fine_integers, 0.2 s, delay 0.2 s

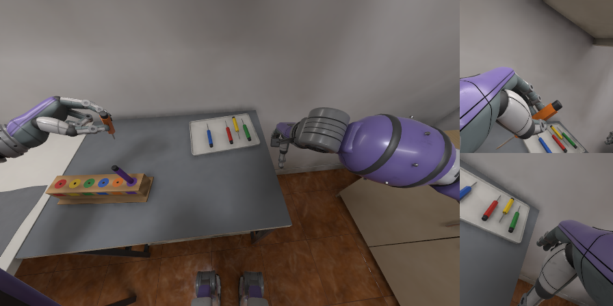R 457 -158 915, 0 0 -100, 100 0 0, 96, tips 15 -12 123, 21 106 124, 4 106 125, -13 107 122. L 423 298 1069, 23 -86 -46, -94 -7 -33, 12, tips 15 -32 124, 24 -60 125, 6 -59 125, -10 -42 56. Base. Head 0 54. Camera 153 0 1319, 58 0 -81, 0 -100 0
45732,-15811,91510,-22205,-22212,-7,9600,1493,-1204,12306,2112,10565,12424,394,10633,12532,-1255,10669,12163,42272,29756,106862,15550,-17599,12752,1232,1543,-3249,12432,2376,-6014,12484,572,-5949,12526,-995,-4203,5576,0,0,0,5,9500

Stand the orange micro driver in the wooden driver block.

45727,-15812,91512,-22211,-22217,-1,9600,1492,-1200,12307,2112,10562,12425,393,10631,12533,-1256,10666,12164,40017,32254,107033,16560,-14301,14122,32,1723,-4987,11871,2262,-5306,12250,580,-5166,12180,-993,-4206,5569,-23,5,0,2,9497
